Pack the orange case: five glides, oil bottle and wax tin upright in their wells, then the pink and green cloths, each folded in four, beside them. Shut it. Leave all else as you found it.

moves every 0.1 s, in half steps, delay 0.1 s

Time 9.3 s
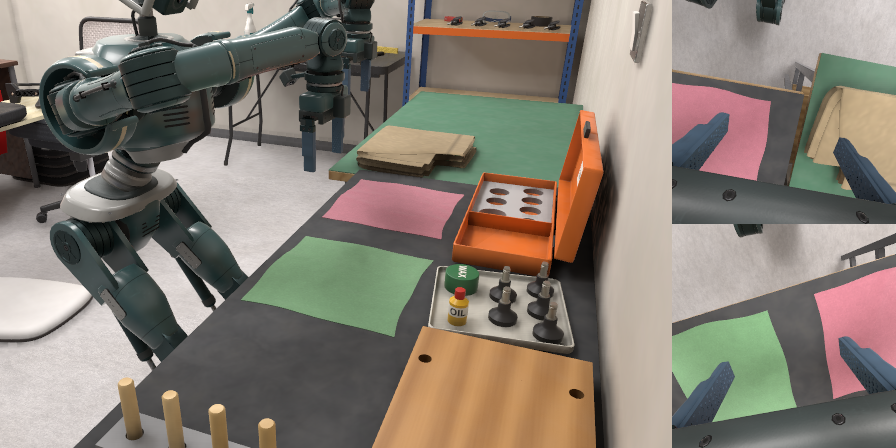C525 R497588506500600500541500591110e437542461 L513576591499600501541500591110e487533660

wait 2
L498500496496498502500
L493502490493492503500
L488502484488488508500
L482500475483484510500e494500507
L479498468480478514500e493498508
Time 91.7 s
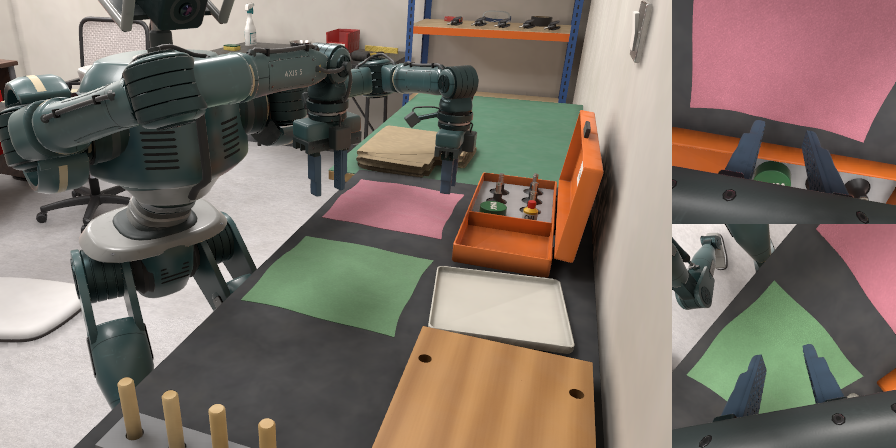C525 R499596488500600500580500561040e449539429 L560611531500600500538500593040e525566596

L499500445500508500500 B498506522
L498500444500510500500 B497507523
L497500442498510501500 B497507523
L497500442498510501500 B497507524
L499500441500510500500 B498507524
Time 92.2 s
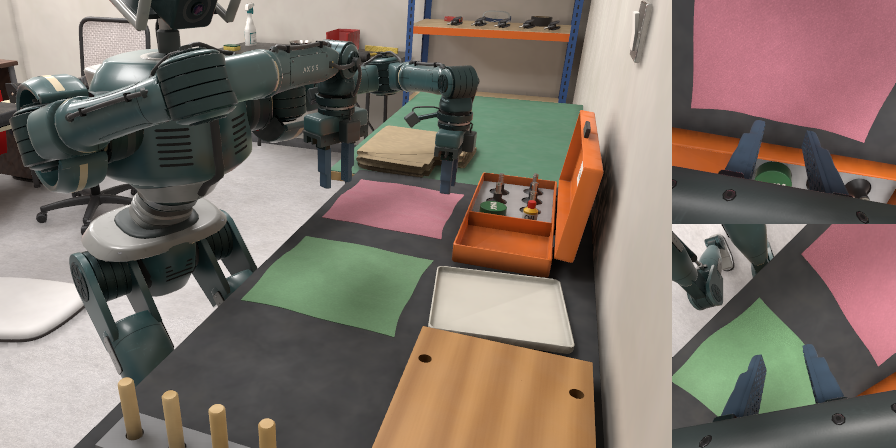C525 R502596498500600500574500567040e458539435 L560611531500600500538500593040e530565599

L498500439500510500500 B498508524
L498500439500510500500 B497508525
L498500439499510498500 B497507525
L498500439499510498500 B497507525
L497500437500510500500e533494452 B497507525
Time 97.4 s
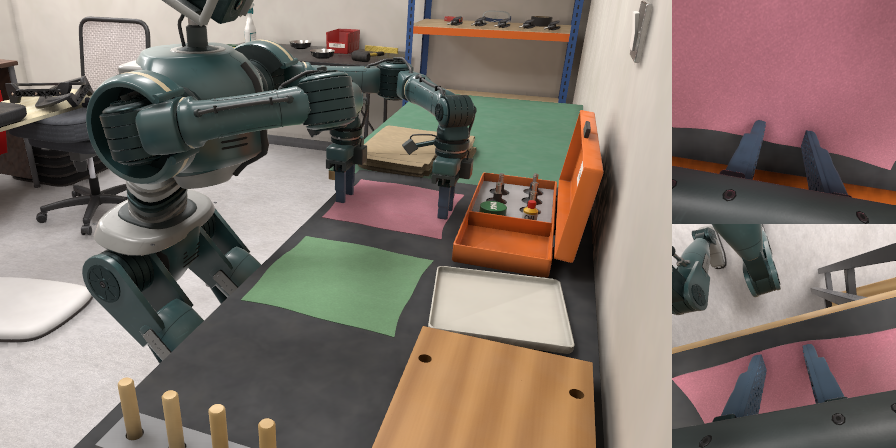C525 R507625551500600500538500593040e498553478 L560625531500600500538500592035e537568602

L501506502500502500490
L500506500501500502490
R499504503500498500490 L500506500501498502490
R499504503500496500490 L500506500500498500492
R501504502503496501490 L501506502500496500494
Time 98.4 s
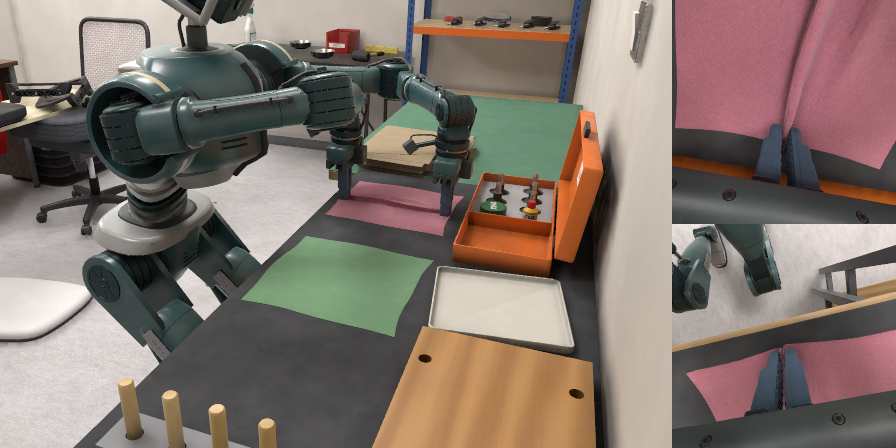C525 R507625551500600500536500593004e498553478 L560625531500600500537500593007e537568602

hold
R498484501 L500486500
R498462501 L500462500
R497428499e498486496 L498428496e501462497
R495404494e490450487 L497404493e501450493
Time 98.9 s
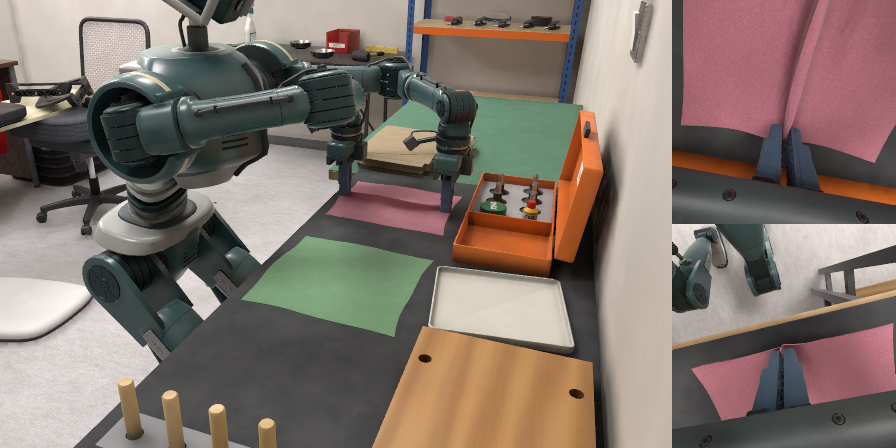C525 R507622551500600500536500593002e498552477 L560621531499600500536500593007e537567602

R491398476 L491396476
R482402457 L482404457
R474422435 L474422435
R467440419 L467440420
R463462407 L464462409
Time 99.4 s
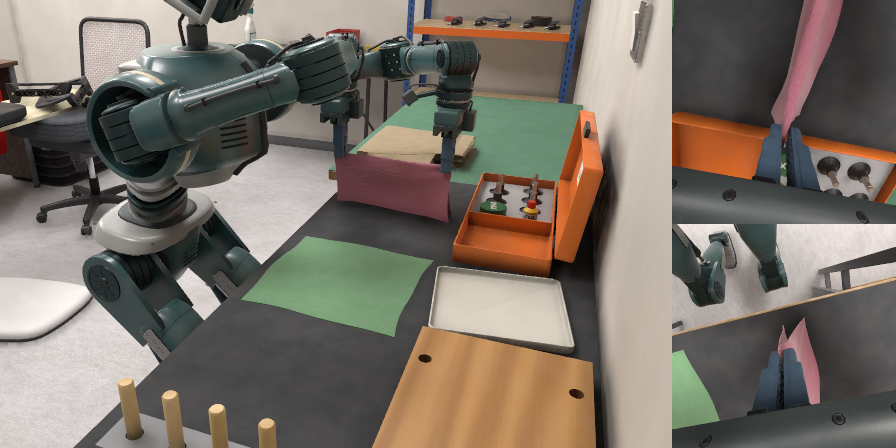C525 R502595540500600500536500593002e493538462 L556595520500600500536500593007e538553589

R462478403e469486404 L463478401e494476412
R461492401 L460492400
R464502413 L464502413
R490522474 L490522474
R517540541498500501500 L519540540
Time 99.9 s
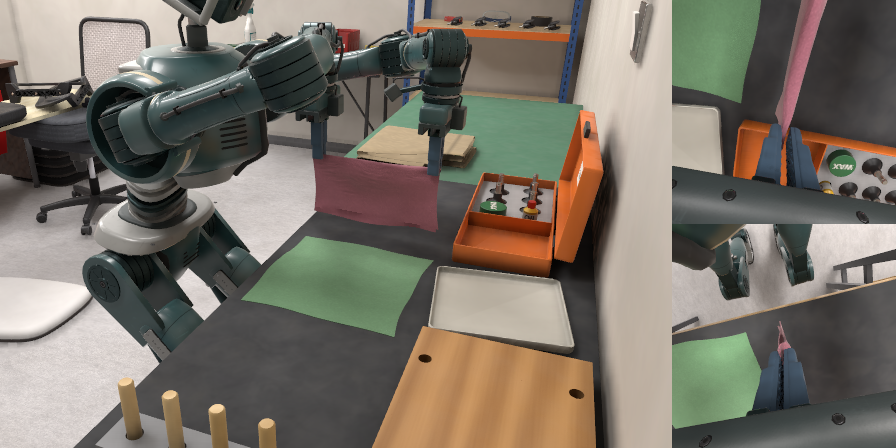C525 R493591518500600501536499593002e485537442 L546591497500600501536500593007e536550570

R532552578 L533552580
R531558581 L533556581
R529562572 L529562572
R528568569 L528568569e499528569
R526572565 L524570562
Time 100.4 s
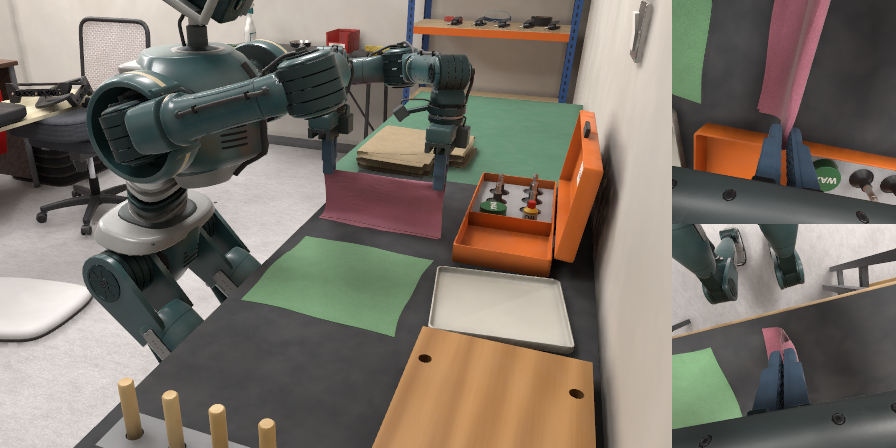C525 R499604533500600499536501593002e494543458 L553605513500600500536500593007e539558586

R523572558 L522570556
R520568548 L520568548
R517560541502500499523 L516558539500500500519
R509536524 L508534523
R504514509
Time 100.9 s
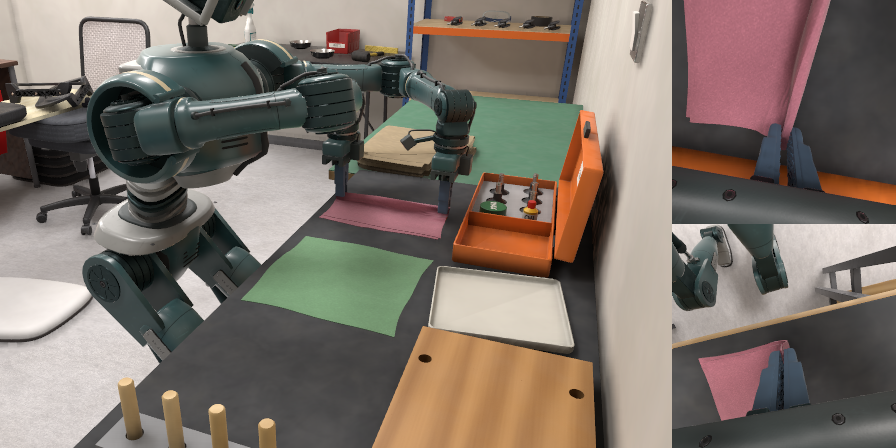C525 R505622547500600500536500593003e498554473 L559623527499600500536500593014e537566599

Re499494503
R500500500500500500500
hold
R500496500 L500496500
R500476500 L500478500
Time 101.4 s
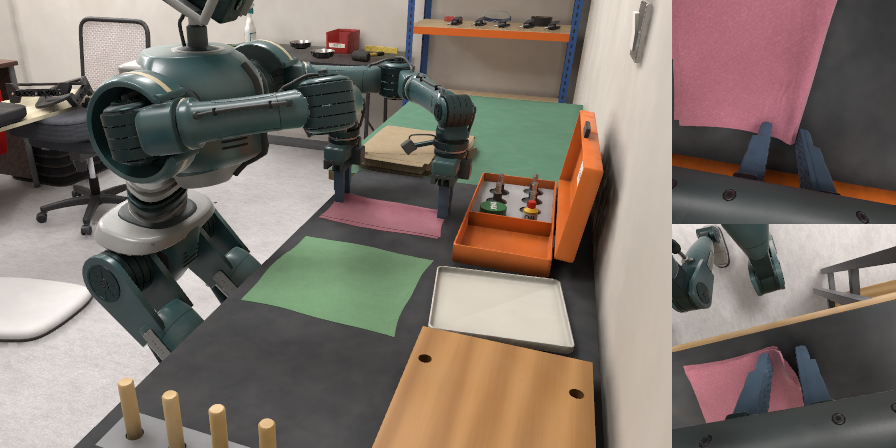C525 R505624548500600500536500593025e498554475 L559624528500600500536500593026e537567599

R500458496500498500514 L498458501499502498514
R499452483500490500500 L494452505499510498500
R498456468500478500500 L489458510500520500500
R499470454500470500500 L490472511498530501500
R497484446500464500500 L490484511497536499500e494488520
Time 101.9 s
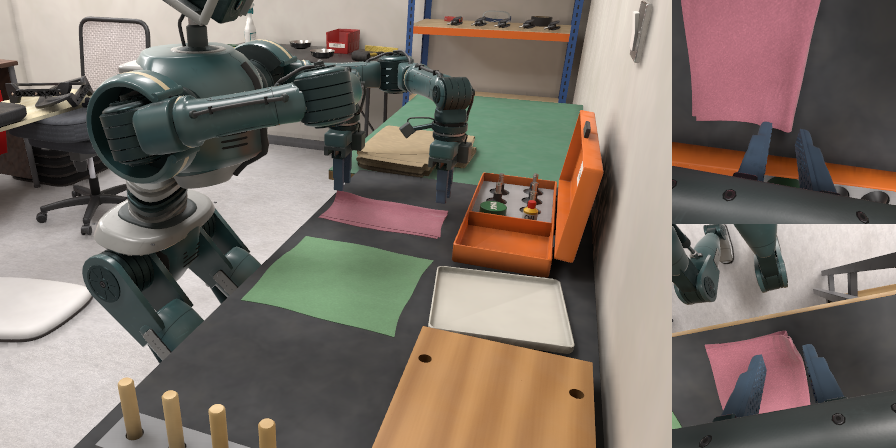C525 R505615545500600500529500596039e497549470 L558615529500600500543500590026e537563601

R498492444498462501500 L488490512497538499500
R498494444498462501500 L485492511499538498500
R498494444500464500500 L484494514497538499500
R497492442500464500500 L484494512497538499500
R499492445498462501500e484496450 L484494512497538499500
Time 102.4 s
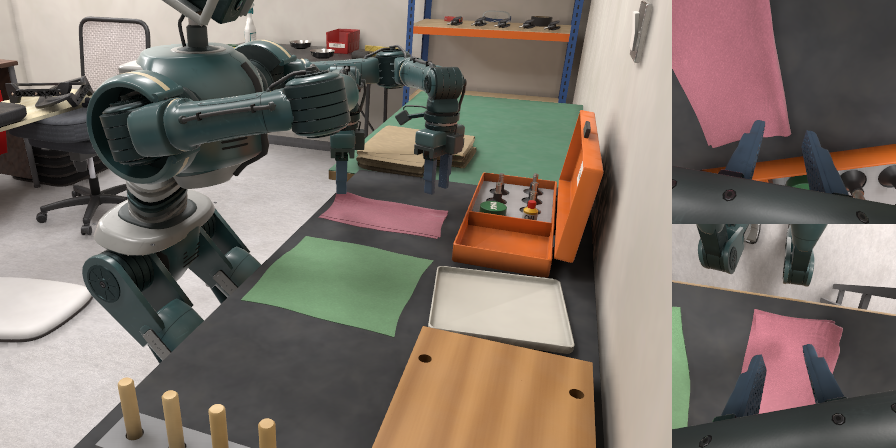C525 R504611528500600500492500600039e494550452 L554611533501600496574502567040e535562607

R502494448498462501500e483496453 L481496511499538498500
R509496454498464501500 L479496512497538499500
R515496462500464500500 L478496510498538501500
R519498474500462500500 L478498510498538501500
R519500480498462501500 L477500508497538499500
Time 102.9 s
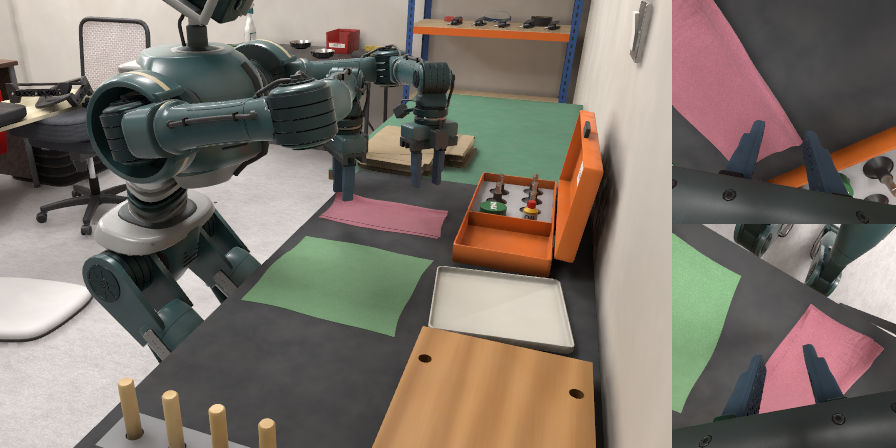C525 R506610517499600500461500592039e490550443 L549610535500600494592502540040e534562611

R520500486498462501500 L475500507497538499500
R521500488500464500500 L475500507499536498500
R524502489500464500500 L474500506499536498500
R527502492500462500500 L474502506497538499500e493496514
R529502495499462498500 L472502506498538501500
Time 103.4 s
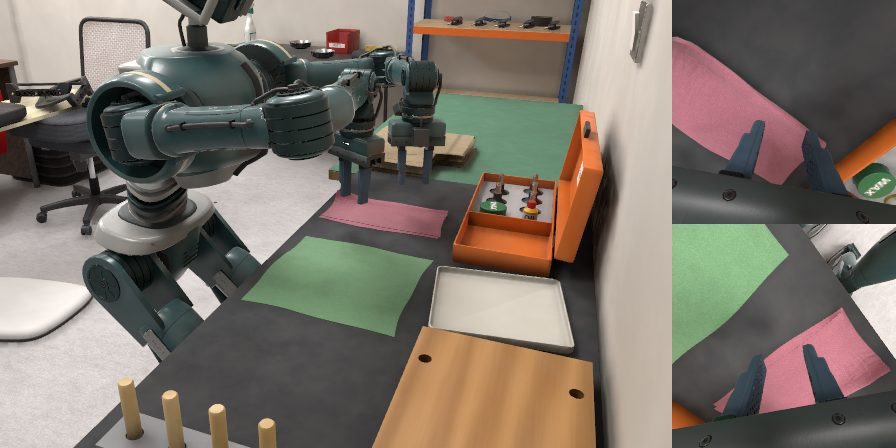C525 R511610513499600499432500573039e490553441 L542610537499600493600501506040e532564615

R529502495499462498500 L472502506497538499500
R528502494500464500500 L470502507497538499500
R526502494500466500500 L472502506497536499500
R522502496500472500500e503500505 L478502504498528501500
R516500497500480500500e501492506 L486502502500518500500
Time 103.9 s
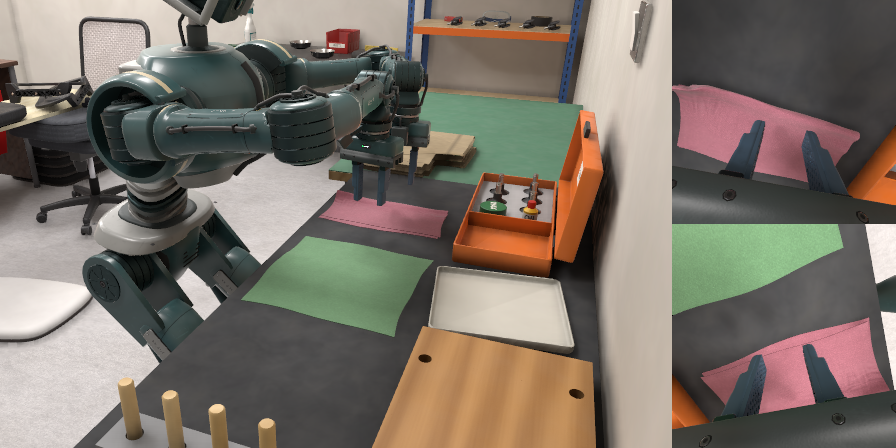C525 R519611511499600499411500546039e490555442 L535611539497600491596500471040e531564618

R508500498e501498502 L494500501500510500500
hold
R500500500500500500500 L500500500
hold
hold
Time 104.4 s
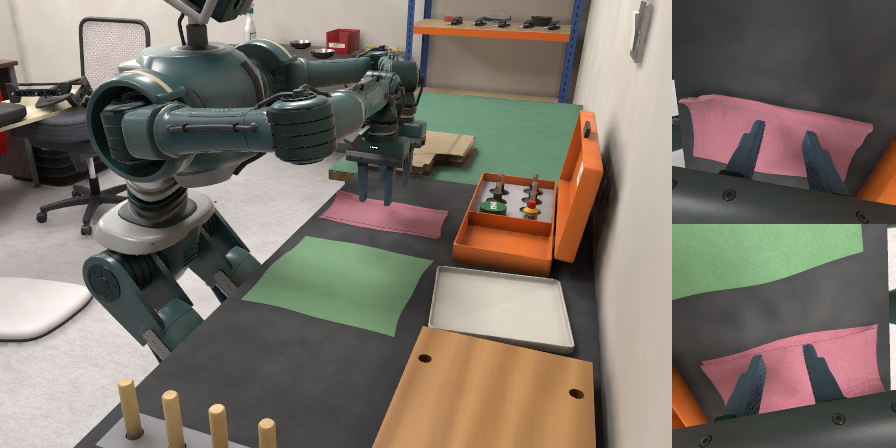C525 R521611511499600499407499538039e491554442 L533611539496599491593500462040e530564619

hold
R495520503 L491520500
R490540502 L482540499
R488552503 L481550498
R492552502 L484550499
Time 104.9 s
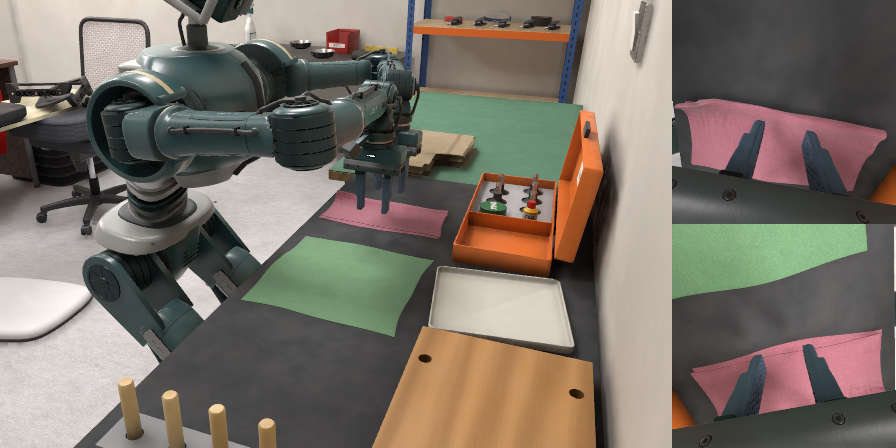C525 R520616511499600498407500538039e491557442 L530616539496600491593500462040e530566619

R495548503 L490546498
R498538501 L497538499
R500522500 L500522500
hold
hold
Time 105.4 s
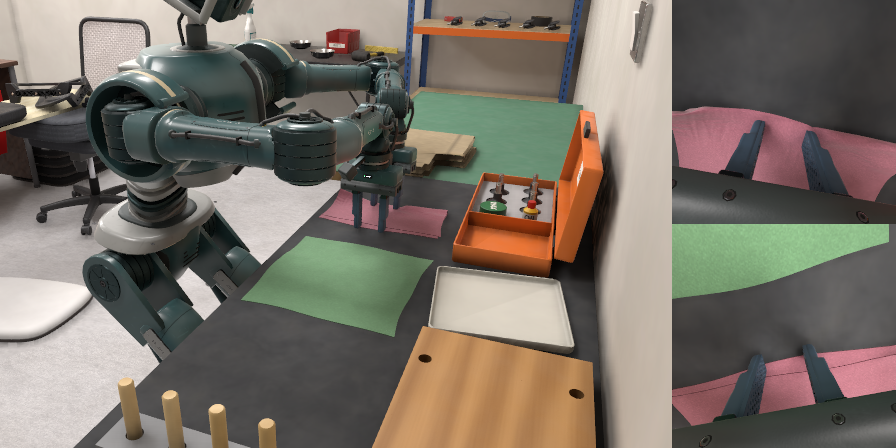C525 R519625511499600499407500538039e491562442 L529624539497600491593499462040e530570619

R500504500498500501490 L498508501501502502490
R500504500498502501490 L498506501501502502490
R500504500500504500490 L500506500500504500490
R502504499500504500490 L500506500500504500490
R502504499500502500490 L499506503501502502490
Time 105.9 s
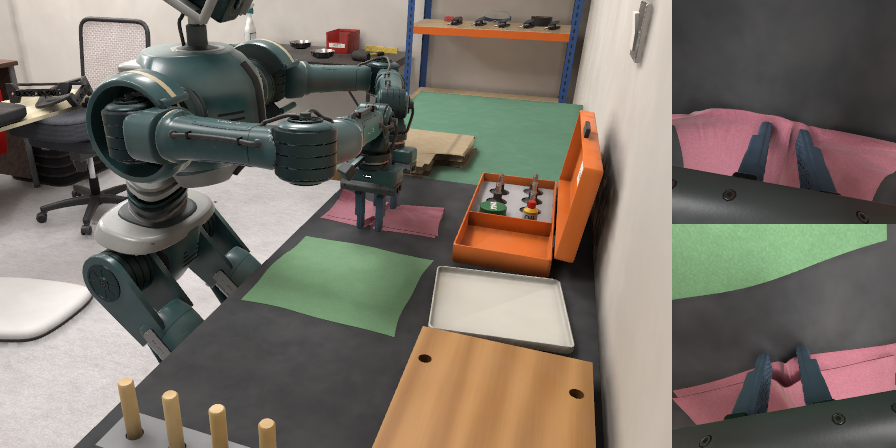C525 R519625512499600498408500539023e491562442 L529624539497600491592499460022e530570619

R502504499500498500490 L501506502501498502490
R499504498500496500491 L501504502500496500491
R499504498498496501494 L500506500500496500494
R499504498498496501500 L500506500501496502500
R502504499 L500506500501496502500
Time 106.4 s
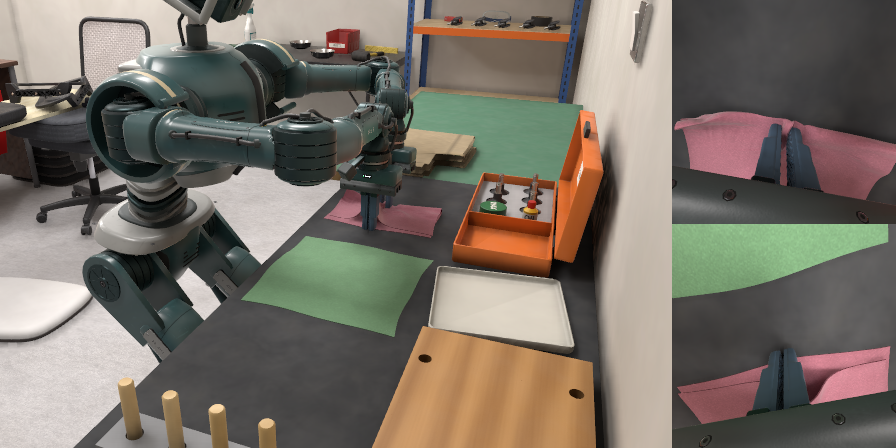C525 R518625512499600498407500537002e491562442 L528624539497600491593500462008e530570619

hold
hold
hold
R502482499500498500500e498482501 L501484502
R502458499 L501458502e501476502
R500424500e497472499 L500424500e502458499
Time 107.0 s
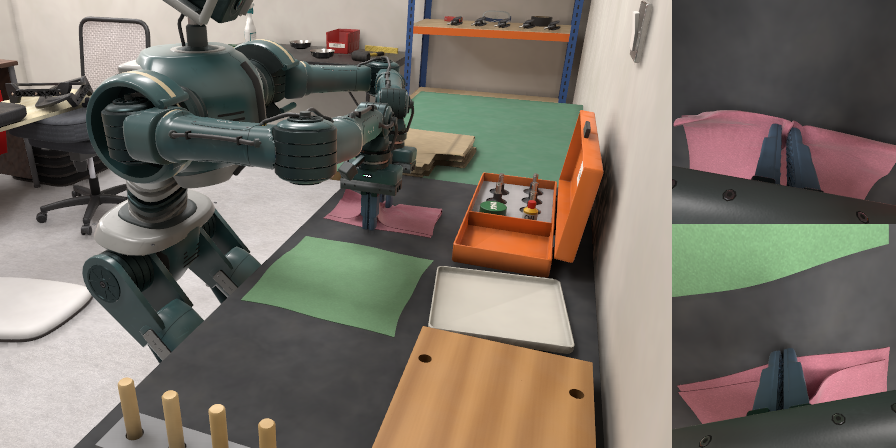C525 R519624511499600498407500536002e491561442 L529623539496600491593500463008e530570619

R497402499e494454501 L499402498e505450496
R499396498e492444502 L501396497
R505394491e489444501 L503396492
R514414465e482458484 L514414465500498500500
R530442436500498500500 L527442435
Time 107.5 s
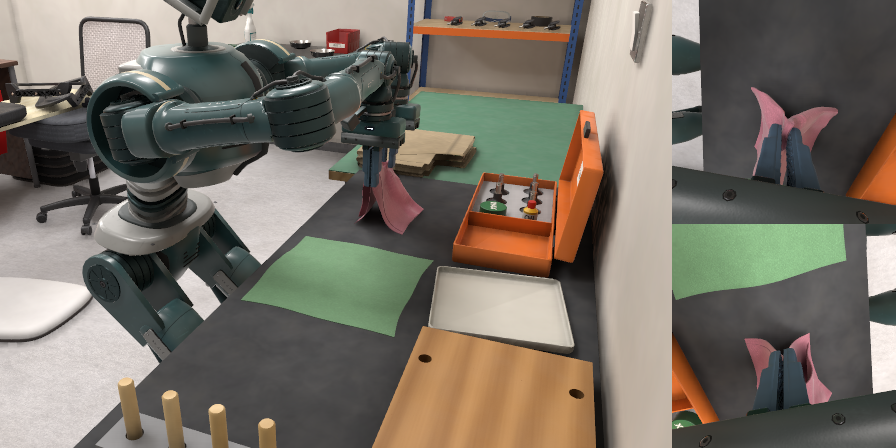C525 R519599511500600498407500536002e489549442 L529599538496599491593500464008e531558617

R545476417 L543476416499498498500
R558504416498498496500 L553504416498498496500
R573532433496498491500 L571532434497498493500
R585548454494500487500 L584550452496500486500
R596544464493500485500e513520514 L596546464494500483500
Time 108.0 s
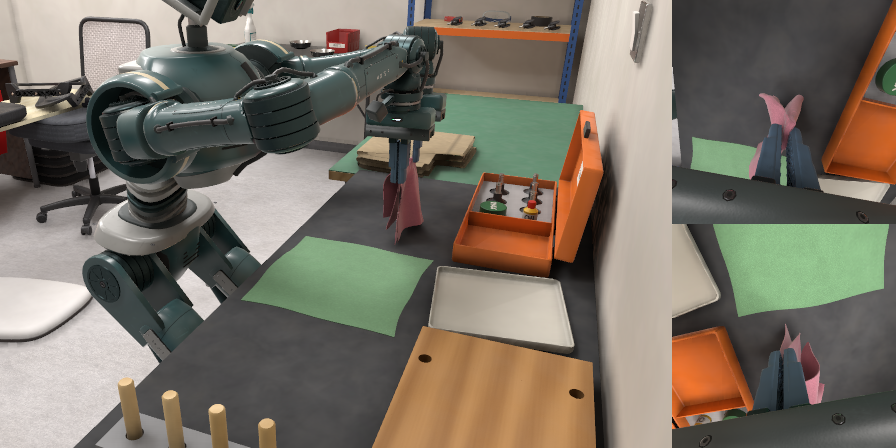C525 R532595492502600497406503535002e485549434 L541594519499599490594498465008e537555598

R602530464493500481500e517510523 L604532463492500482500
R604518463493500481500e517508527 L608520461492500482500
R607516464493500481500e520510535 L608518463493500481500
R607520465493500479500e522514538 L607522464493500479500
R604526467492500477500e523520540 L603530465492500477500
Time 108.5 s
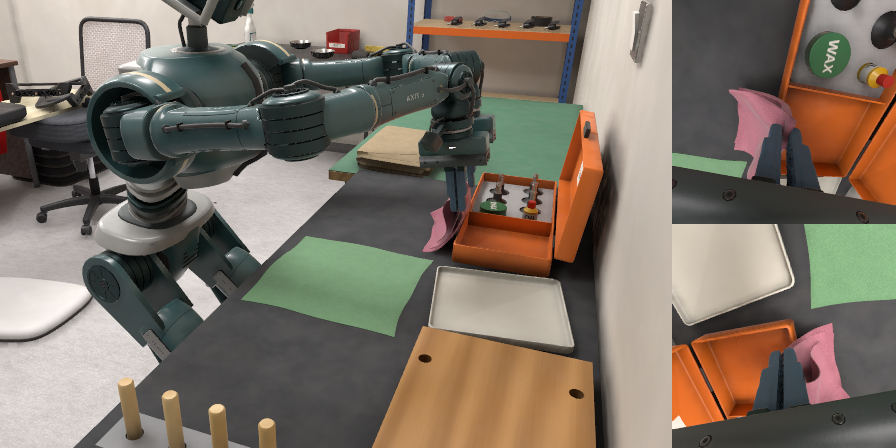C525 R558603481516598491408518534002e489553440 L568602509514598484592482466007e538559588

R588542472493500481500e519528535 L588544472493500481500
R571554478495500485500 L571556478495500485500
R551554483497500488500 L552554484
R537546489 L537548489499500494500
R528538494 L527540492
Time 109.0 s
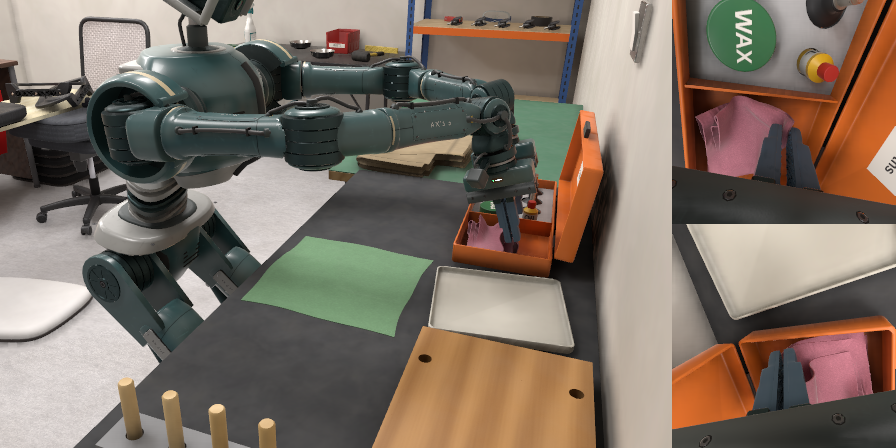C525 R579614473530594486411533533002e494560449 L589613501527594479589468467007e539565578

R521532497 L519534493
R510518498499500498500 L510520498499500498500
hold
L501500502
hold
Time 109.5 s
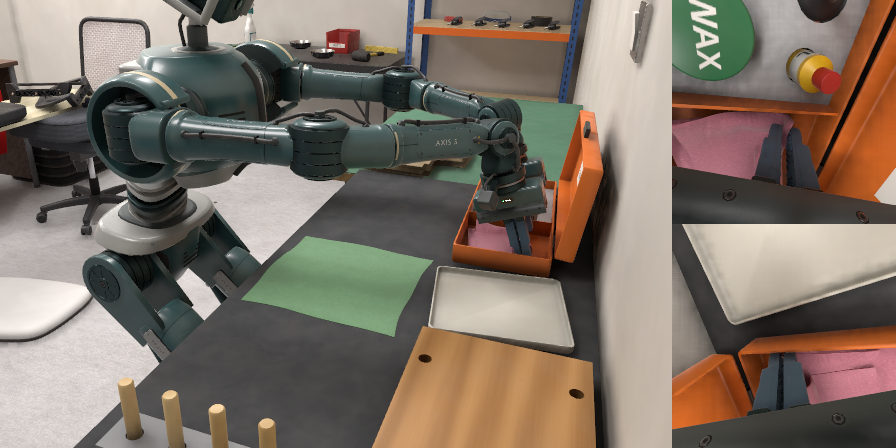C525 R583620472531594486412534532002e496564453 L593619500529594479588466467007e538568575

hold
hold
R500500500500500500516 L500500500500500500511
hold
hold
hold
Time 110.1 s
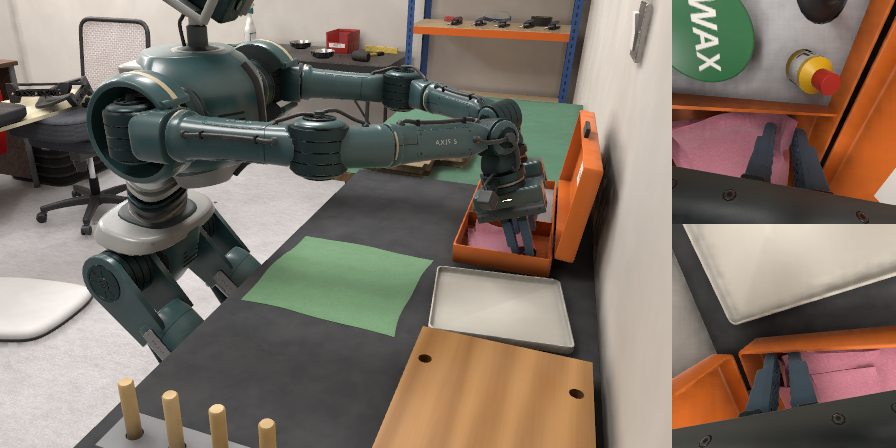C525 R583620472531594486412534532015e496564453 L593620500529593479588466467018e538568575

hold
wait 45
R496488502 L496488500
R491470504 L490470502e502478510
R481458511 L480458509
R472460520 L469460514
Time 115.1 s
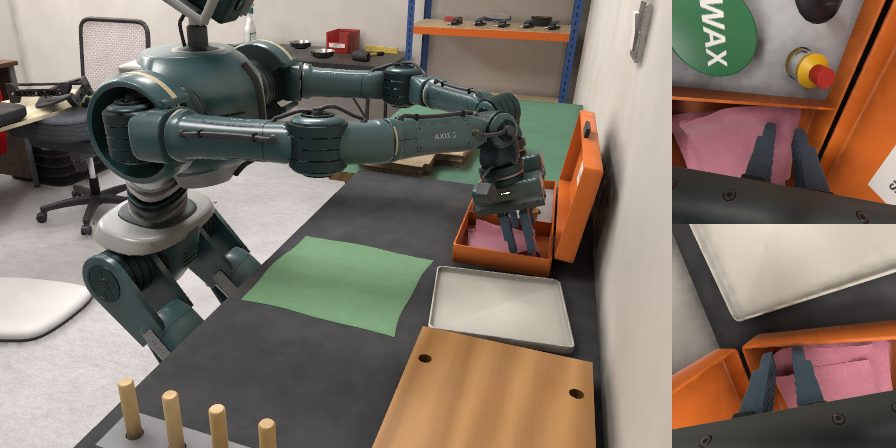C525 R582616473531594486412534532018e495563452 L591615500529593479588465467018e539566576

R481482522 L477482513
R507520515 L502518504
R529548504 L525548493
R540558490 L538560487
R527534487 L528534489
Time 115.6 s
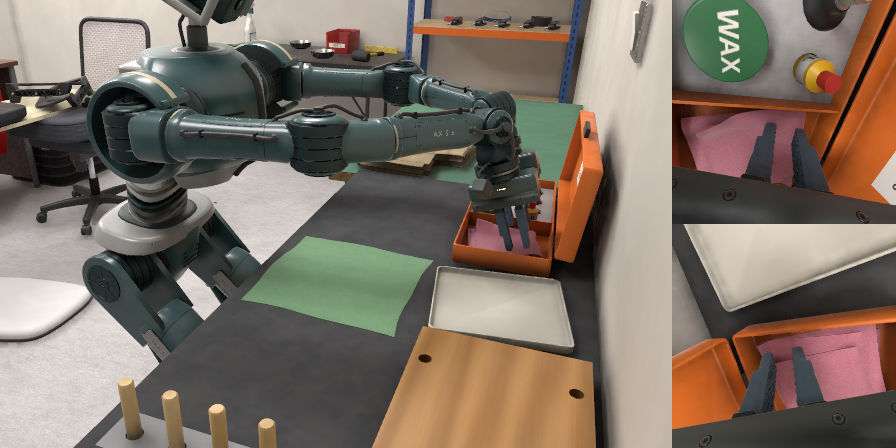C525 R583619476531594486412534532018e496563453 L591618501529594479588466467018e539566579

R501492493e499490498 L503492496
R475450494499500498522e487464458 L478448504500500500522
R456422490e480448439 L459422506
R451430485503510501500 L440430504499490503500
R455458479506524504500 L420460500498476505500
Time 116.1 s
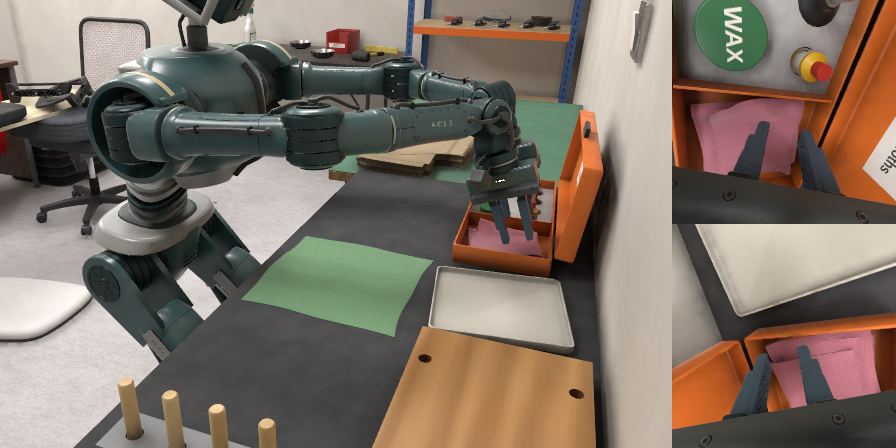C525 R578609473531594485413534535038e493557447 L585608501529594480589466470040e539562580

R457484474509534505500 L411486497500466509500e499480512
R457494469511536504500 L404496494498464510500
R455498466511536504500 L402498493498464510500
R455500466509536505500 L401500491498464510500
R454500468509536505500 L400500489499464512500
